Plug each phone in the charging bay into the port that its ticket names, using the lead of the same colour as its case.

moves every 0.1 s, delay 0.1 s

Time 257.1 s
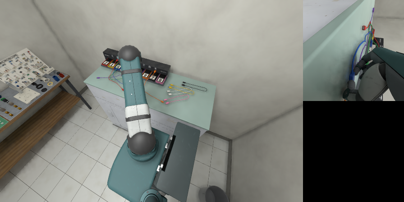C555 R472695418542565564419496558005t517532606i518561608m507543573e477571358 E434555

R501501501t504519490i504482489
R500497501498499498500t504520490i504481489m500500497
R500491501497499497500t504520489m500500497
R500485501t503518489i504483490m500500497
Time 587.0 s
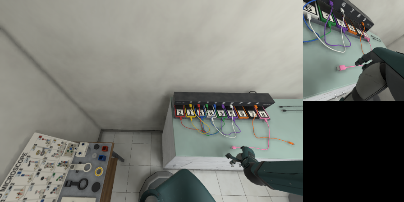C555 R624678280507600505576491565071t515489623i516606623m506543574e584543241 E560555

R509501492497496495500t500514501i499483500
R518502484493492489500t500517499i499481497
R526503477489488484500t500515496i500484492
R531503473486486480500t500511489i501487484
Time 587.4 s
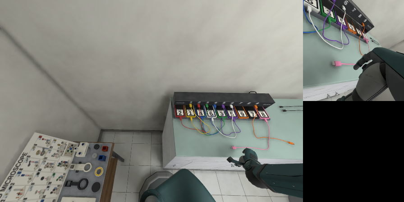C555 R631679274520598498567488573045t515505622i515586620m506543574e588544240 E560555

R533503471484486479500t501511485i501489488
R533504470483487479500t501511488i501490493
R532504470481487480500t501512493i501492498
R531504470481488480500t500506497i501497498m500500499
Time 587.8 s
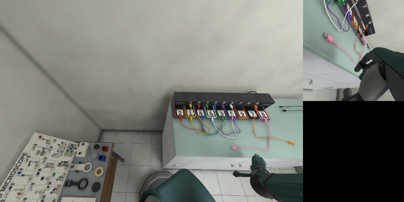C555 R646680262550584482547491588024t516519608i517572608m506543574e596549237 E560555

R525503476484491484500t500504499i500497500m500501500
R518503482488494489500
R510501489493497494500m500500501
Ri500498499
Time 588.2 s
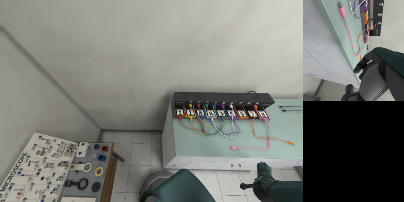C555 R654681254566570474537500593018t516523607i517569608m506544574e602553236 E560555

Rt501507498i502492497m500500498
Rt501502500i500501500m500500499
Ri499503501 B501500501
Ri499504501m500500501 B502500509
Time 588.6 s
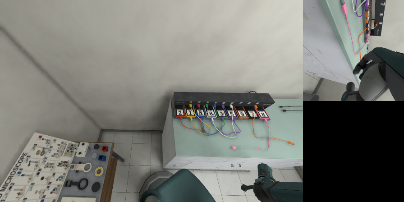C555 R654680254566570473537500593015t517526606i517568607m506544573e602553235 E560555

B504500525
R500500501t500499500 B507500542
R500500502 B510500555
B512501561
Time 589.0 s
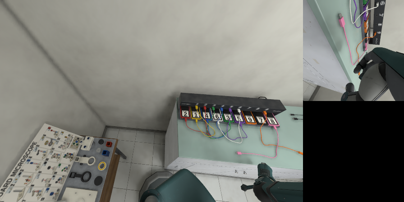C555 R655680254566570474537500593016t517525607i517569607m506544574e602553236 E560555

B512501562
B510500557
R499500500 B508500548
B505500536
